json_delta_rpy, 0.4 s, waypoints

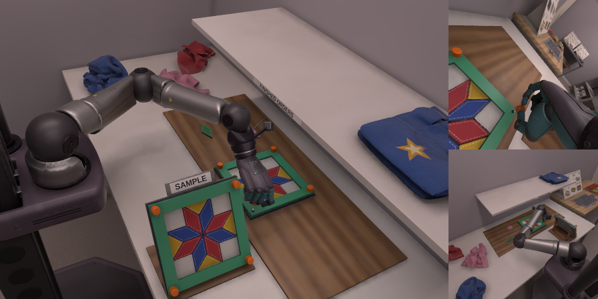R 502 -219 67, -10 -2 -100, 19 -98 0, 5, tips 19 32 107, 21 59 108, 6 45 63, -10 43 56, -22 41 51. Base. Camera 52 -810 851, 39 67 -64, 89 -45 7

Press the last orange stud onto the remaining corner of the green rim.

{"arm": {"position": {"x": -2.1, "y": -0.4, "z": -13.3}, "rotation": {"roll": -0.1, "pitch": -0.2, "yaw": 0.1}, "grip": 0.00, "thumb": {"thumb_x": 1.1, "thumb_y": 12.4, "thumb_z": -6.4}, "index": {"index_x": -0.1, "index_y": -12.4, "index_z": -7.8}, "middle": {"middle_x": 0.0, "middle_y": -0.2, "middle_z": 0.4}, "ring": {"ring_x": -0.1, "ring_y": 0.3, "ring_z": -0.3}, "little": {"little_x": 0.4, "little_y": 0.0, "little_z": 0.0}}, "base": {"forward": -0.3, "left": 0.0, "turn_left": 0.0}}
